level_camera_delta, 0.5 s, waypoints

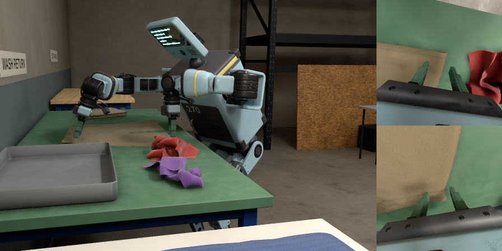R -462 295 1524, -34 94 -5, 14 0 -99, 50. L -65 288 1513, 0 100 0, 19 0 -98, 50. Base. Camera 339, 0 17 99, 100 -1 0

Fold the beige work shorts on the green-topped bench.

R498528493501501501500 L503529500500501501500 B500500500
